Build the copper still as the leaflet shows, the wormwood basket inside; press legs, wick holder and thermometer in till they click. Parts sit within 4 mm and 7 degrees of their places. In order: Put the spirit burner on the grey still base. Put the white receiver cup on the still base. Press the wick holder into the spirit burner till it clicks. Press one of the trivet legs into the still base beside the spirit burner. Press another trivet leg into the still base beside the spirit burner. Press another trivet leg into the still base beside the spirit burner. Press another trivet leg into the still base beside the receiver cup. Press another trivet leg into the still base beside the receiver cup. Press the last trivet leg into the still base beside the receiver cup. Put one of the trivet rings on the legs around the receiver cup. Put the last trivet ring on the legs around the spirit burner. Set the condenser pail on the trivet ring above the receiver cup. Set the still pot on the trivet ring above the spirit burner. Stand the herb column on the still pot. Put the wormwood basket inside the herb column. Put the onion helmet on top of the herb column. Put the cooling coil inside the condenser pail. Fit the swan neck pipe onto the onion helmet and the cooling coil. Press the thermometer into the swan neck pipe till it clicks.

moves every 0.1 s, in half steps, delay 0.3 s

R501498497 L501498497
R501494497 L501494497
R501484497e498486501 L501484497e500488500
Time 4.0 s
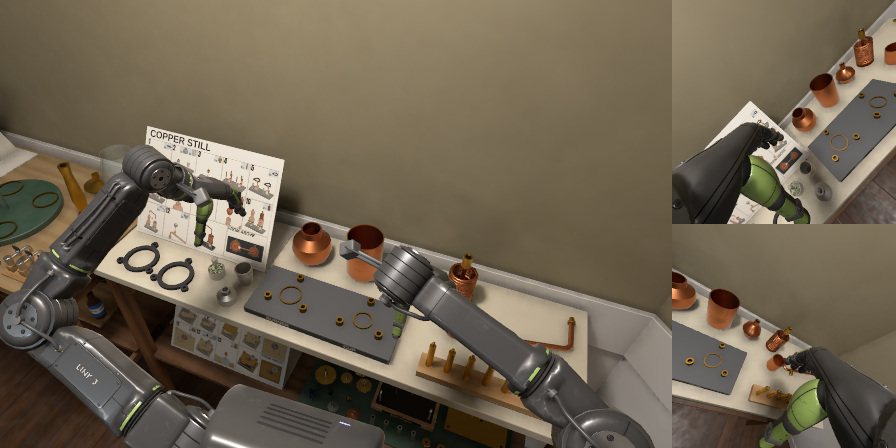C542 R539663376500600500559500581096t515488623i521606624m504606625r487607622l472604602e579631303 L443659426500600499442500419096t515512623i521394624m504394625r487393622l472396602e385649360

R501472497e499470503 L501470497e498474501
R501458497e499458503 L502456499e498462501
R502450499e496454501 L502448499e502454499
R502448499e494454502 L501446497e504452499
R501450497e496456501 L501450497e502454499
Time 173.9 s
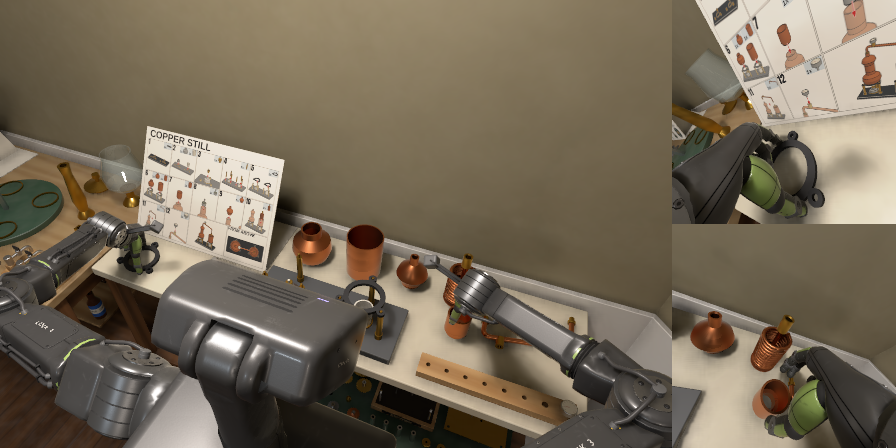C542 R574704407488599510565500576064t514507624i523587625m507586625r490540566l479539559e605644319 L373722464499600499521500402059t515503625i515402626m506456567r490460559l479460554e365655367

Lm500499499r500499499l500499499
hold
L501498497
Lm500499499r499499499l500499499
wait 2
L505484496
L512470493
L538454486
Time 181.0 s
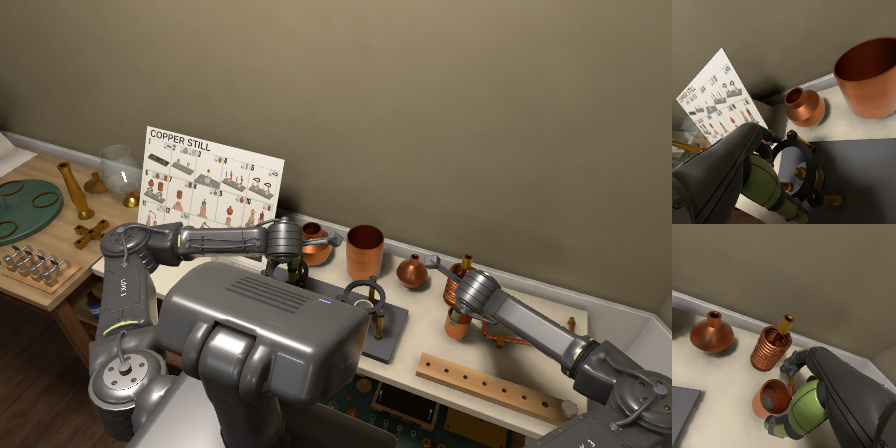C542 R574704407488599510565500576064t514507624i523587625m507586625r490540566l479539559e606644319 L477697429496600500519501402071t515512623i515396624m506456569r490460561l478460555e406654401

L524446511r500500502
Re499502503 L541446520500506500500t500501500r500500502l500500501e539456514
L555460527500518500500r500500502e537456511
Re500496500 L561476533502528499500
L561488531499534498500
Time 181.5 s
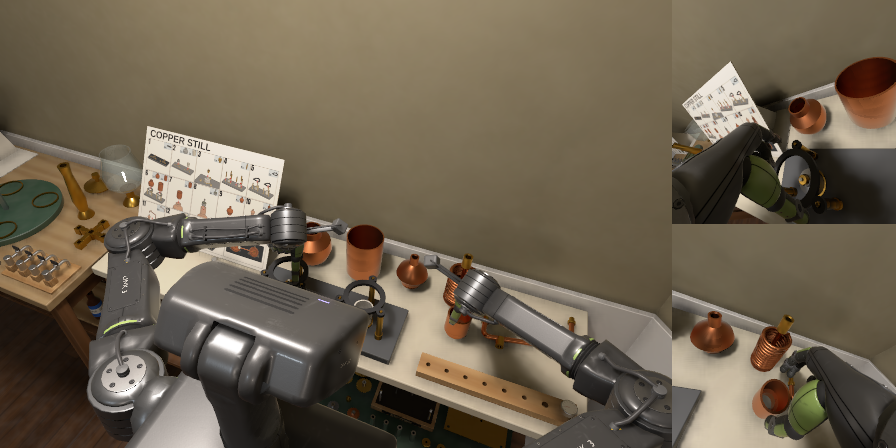C542 R574704407488599510565500576064t514507624i523587625m507586625r490540566l479539559e606644319 L480688431496600500518501402070t515512623i515396624m506457574r490460564l478461559e409651402

L560490534501536497500
L560496534501536497500e531516507
L561500533498536496500
L561502531498536496500
L559504532501536497500
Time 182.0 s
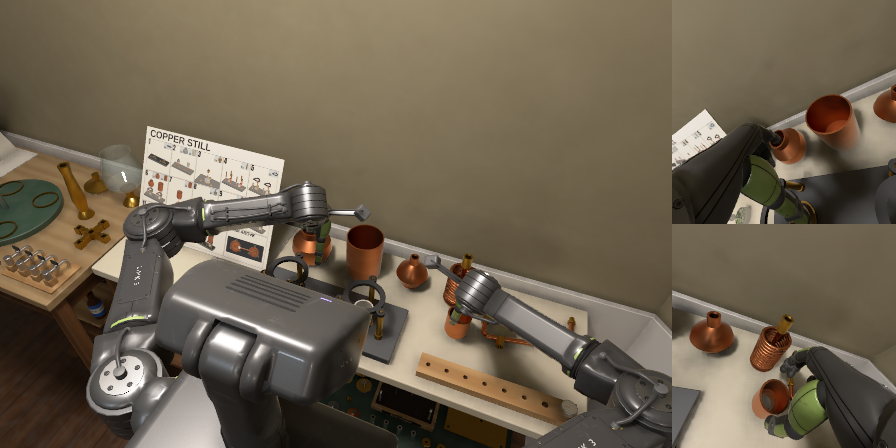C542 R575704407488599510565500576064t514507624i523587625m507586625r490540566l479539559e606644319 L497683440497600501490500400071t515513623i515396624m506457574r490460566l479461559e418645405

L560504534501536497500
L559506532501530497500
L556510531501520497500
L545514524501510497500
L527516513
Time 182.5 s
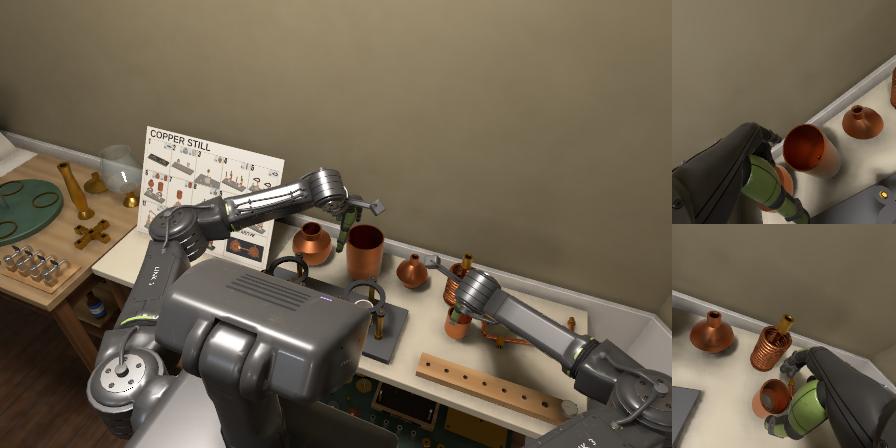C542 R575704407488599510565500576064t514507624i523587625m507586625r490540566l479539559e606643319 L515685450498600500456499410071t515513623i515396624m506457574r490460566l479461559e432648406

L510512504
hold
L497500499
hold
hold
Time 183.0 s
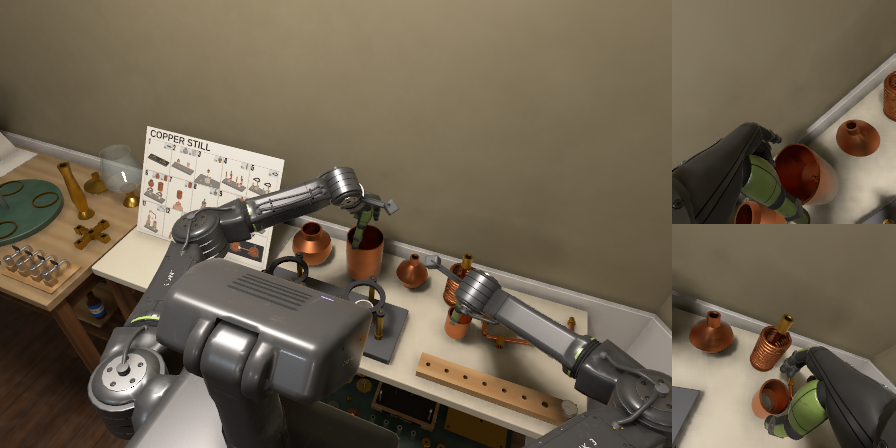C542 R575704407488599510565500576064t514507624i523587625m507586625r490540566l479539559e606643318 L522688454499600500452499412071t515513623i515396624m506457574r490460566l479461559e438649406

hold
Lm500500501
Li503498500m499499512
Li506498500m498489532
Li507499500m499461546
Li505500500m501441536
Li503500500m502456516
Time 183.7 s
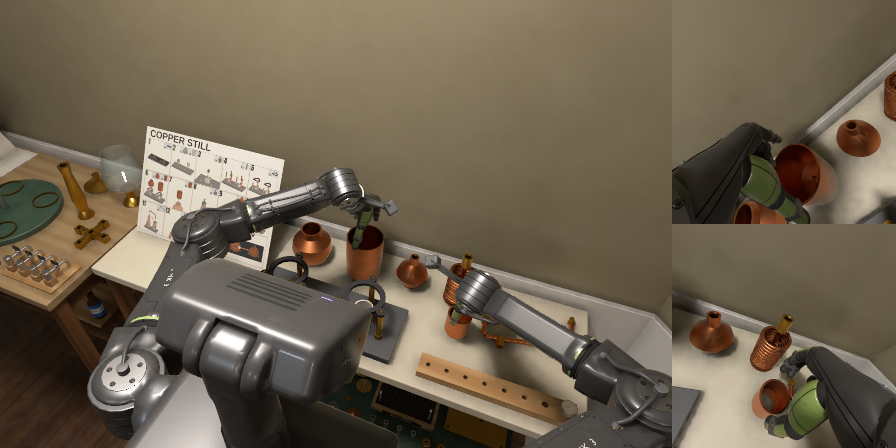C542 R575704407488599510565500576064t514507624i523587625m507586625r490540566l479539559e606643318 L522688454499600500453500412071t515512623i517395624m506457582r490460566l479461559e438650406

Lm502475501
Lm500490499
Lm500494500
hold
hold
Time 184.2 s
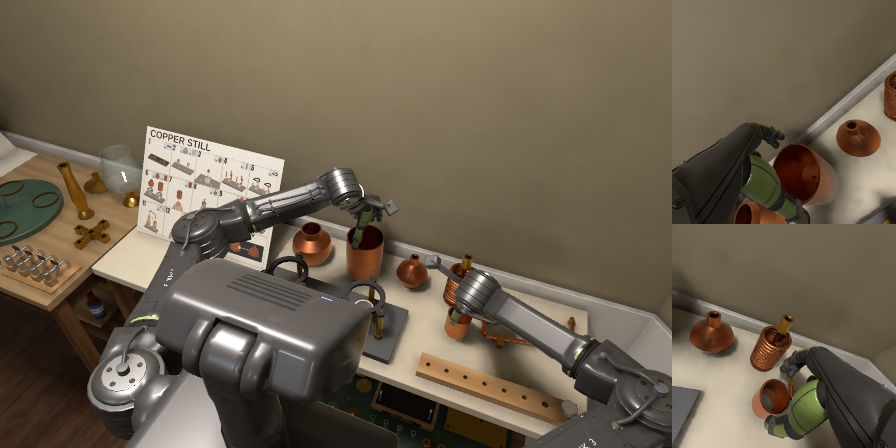C542 R575704407488599510565500576064t514507624i523587625m507586625r490540566l479539559e606643318 L522688454499600500453500412096t515512623i524394624m506400625r490460566l479461559e438650406

L497504499
L497514499
L497522497
L497524497
L497518499
L497508499
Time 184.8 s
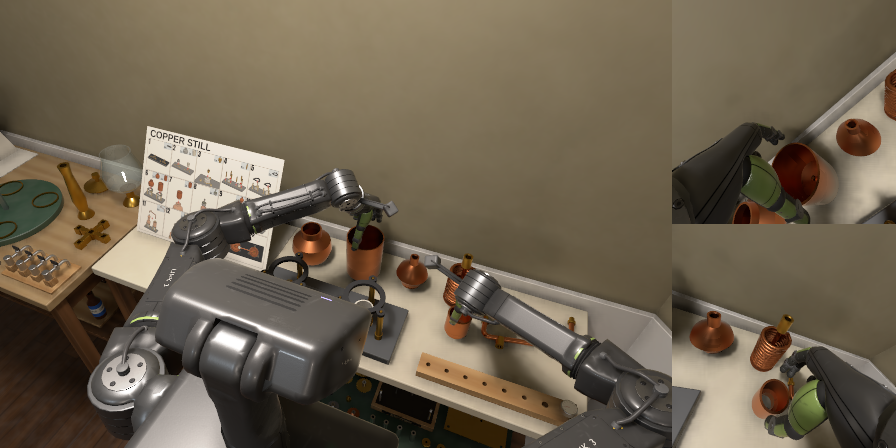C542 R575704407488599510565500576064t514507624i523587625m507586625r490540566l479539559e606643319 L522690454499600500453500412096t515512623i524394624m506394625r490460566l479461559e438651406

hold
hold
Lt500495501i500509501m500505500
hold
Lt500493501i500507501m500505500
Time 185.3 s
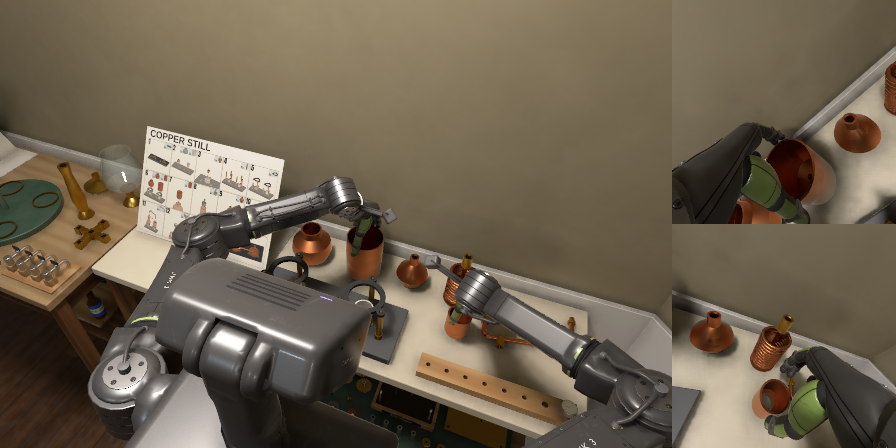C542 R575704407488599510565500576064t514507624i523587625m507586625r490540566l479539559e606643319 L522694454499600500453500412096t515512623i524394624m506394625r490460566l479461559e438653406

Lt500493500i500500501m500505500
Lt500498500i500499500m500505500
Lm500505500
Lt500490502i499505501m500504500
Lt501473501i499512502m500510500r500500498l500500498
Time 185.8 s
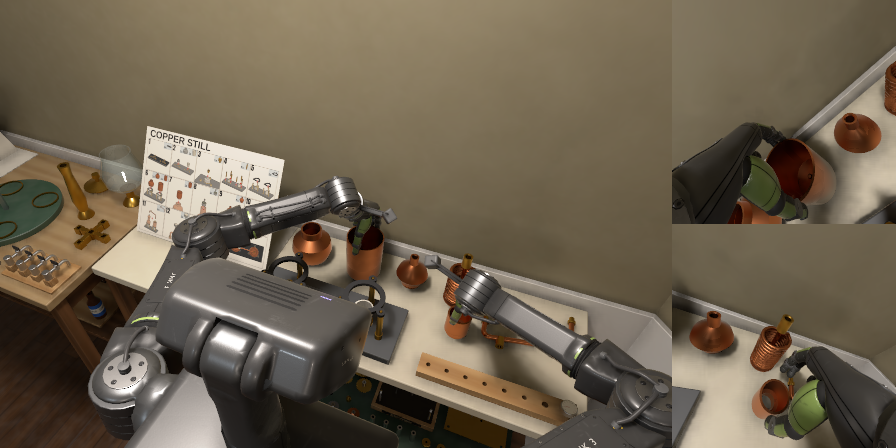C542 R575704407488599510565500576064t514507624i523587625m507586625r490540566l479539559e606643318 L522694454499600500453500412090t515505624i524400625m506401625r490460566l479461559e438653406

Lt502459498i499519502m500518499r500500497l501500497
Lt502456497i499521502m500521499r500500497
Li499522502m500522499r500500497l501499498
Lr500500497l501500498
Lt501457496r500500497l500500498
Lr500500497l500500498
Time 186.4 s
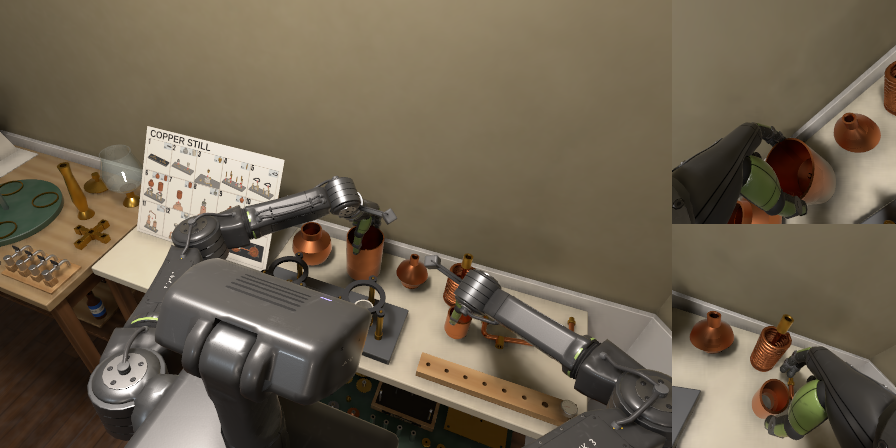C542 R575704407488599510565500576064t514507624i523587625m507586625r490540566l479539559e606643318 L522694454499600500453500412086t515502625i524401626m506402625r490460563l479461557e438653406

hold
L499492498r500499498l500499498
L499478498
L498452496e505470502
L498422494t502458496r500499498l500499499
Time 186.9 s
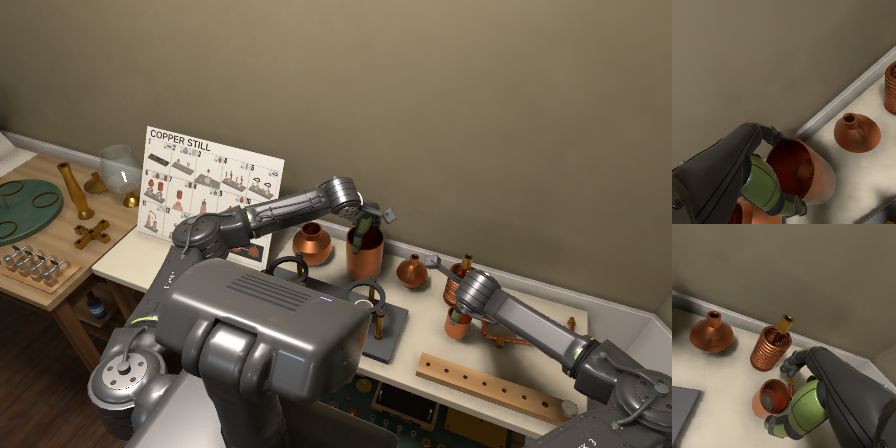C542 R575704407488599510565500576064t514507624i523587625m507586625r490540566l479539559e606643319 L522694454499600500453500412085t515502624i525402626m506402625r490460559l479460553e438653406

L496398486
L497388477
L497392462500502500500t503458496i498522501r499498499l500500499
L497402447498504501500
L496422428498506501500e491460495
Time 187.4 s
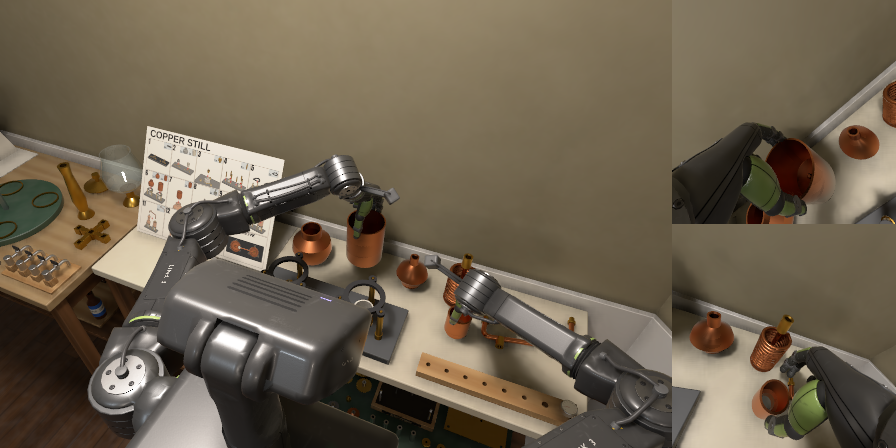C542 R575704407488599510565500576064t514507624i523587625m507586625r490540566l479539559e606644318 L522677453499600500453500412085t515502624i525402626m506401625r490459557l478458552e438645406

L492448408500508500500e481470497
L490474398500510500500e478484499
L492496393498510501500
L493508401498508501500
L495514415498506501500
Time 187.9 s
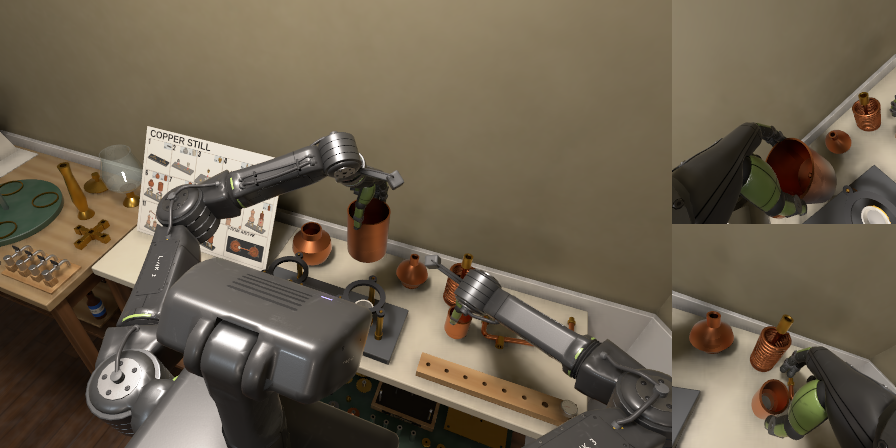C542 R575704407488599510565500576064t514507624i523587625m507586625r490540566l479539559e606643318 L521658434499600500448500414085t515502624i525402625m506401625r490457556l478458551e436634405

L495514437
L495514457
L496510476
L497506488
L498502496
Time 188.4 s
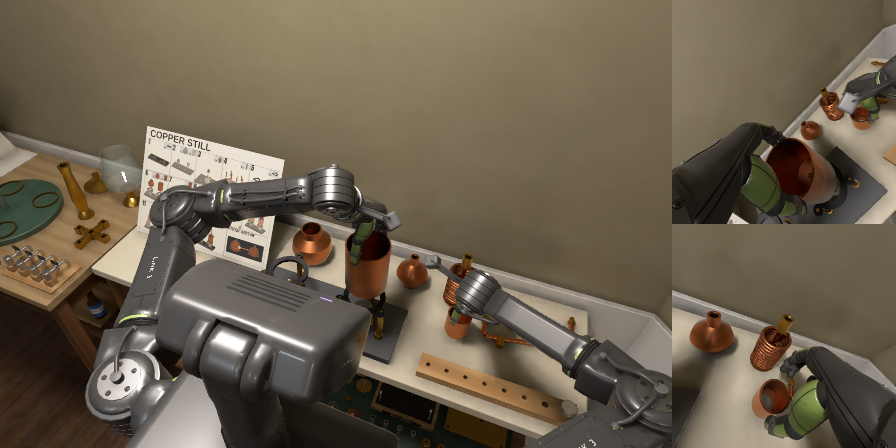C542 R575704407488599510565500576064t514507624i523587625m507586625r490540566l479539559e606644319 L520661413499600500444499417085t515502624i525402625m506402625r490457556l478458551e433635405

hold
hold
hold
hold
hold
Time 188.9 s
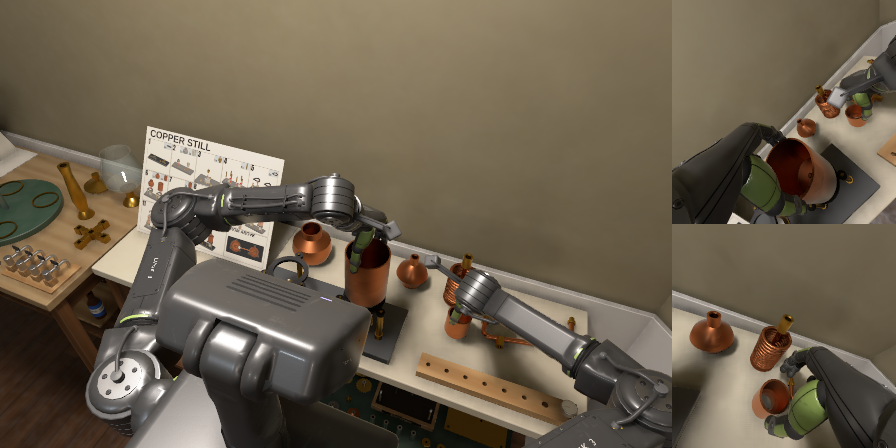C542 R575704407488599510565500576064t514507624i523587625m507586625r490540566l479539559e606644319 L520663411499600499444499417085t515502624i525402625m506402625r490457556l478458551e433636405

L497496497
L496500500
L496504500
L496506500
L497506499
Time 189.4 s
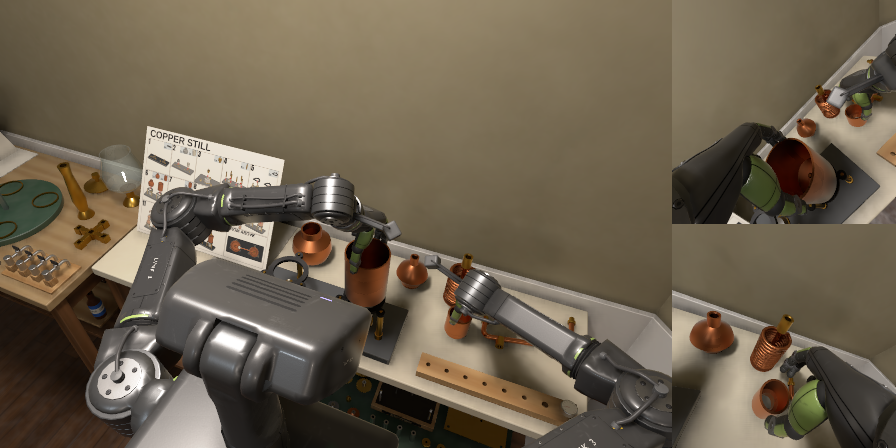C542 R575704407488599510565500576064t514507624i523587625m507586625r490540566l479539559e606644319 L519663411499600499444499417085t515502624i525402625m506402625r490457556l478458551e433636405

L499504498
L498504496503500501500
L500504496
L500504496503500501500
L498504496
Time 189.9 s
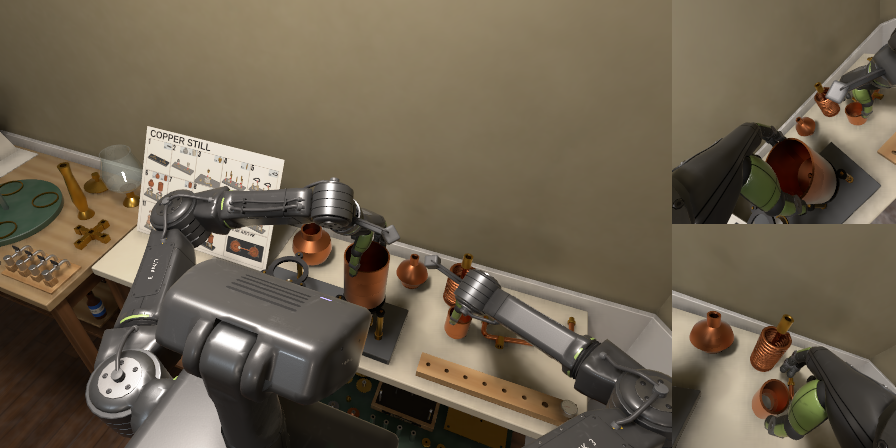C542 R575704407488599510565500576064t514507624i523587625m507586625r490540566l479539559e606644319 L519666411498600500444499417085t515502624i525402625m506402625r490457556l478458551e433638406

L497502497
L497500499
L497496499
hold
hold
hold
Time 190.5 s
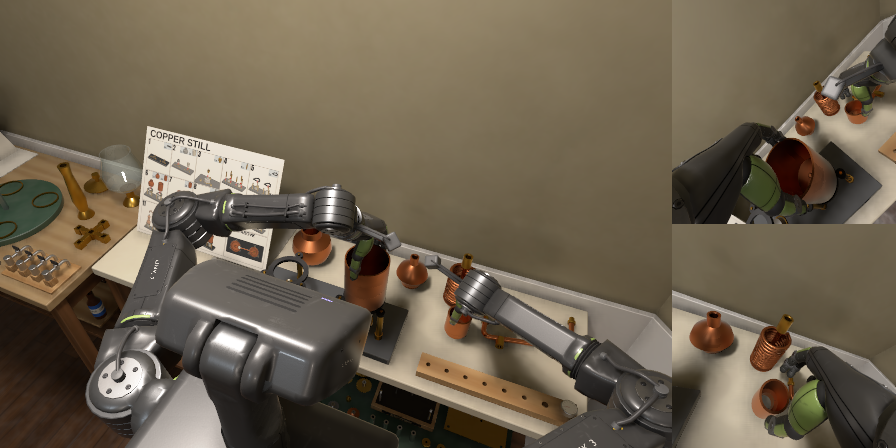C542 R575704407488599510565500576064t514507624i523587625m507586625r490540566l479539559e606644319 L520668410498600501444500417085t516502624i525402625m506401625r490457556l478458551e433638406

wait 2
L495502498t500479501i499511502m500511500
Lt501500500i500501500m500501500
Lt500502500i500498500m500498500
Lt500504500m500496500
Lt500508499i499496500m500494500r500501502l500501501
Lm500494500r500503503l501503503
Lt500504499i499496499m500497500r500502506l501502505
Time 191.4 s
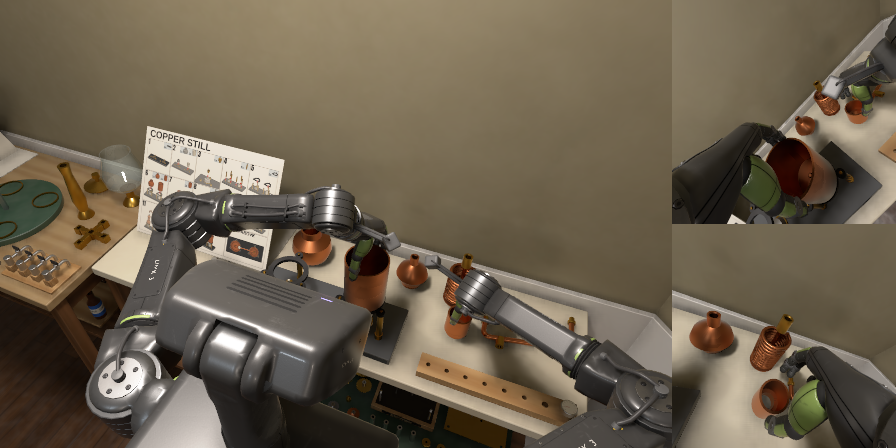C542 R575704407488599510565500576064t514507624i523587625m507586625r490540566l479539559e606644319 L519668410498600501444500417091t516505624i525399625m506399625r490457556l478458551e433639406

Lr500501504
Li500499500
Lr500500502l500500502
hold
Lr500500502l500500502
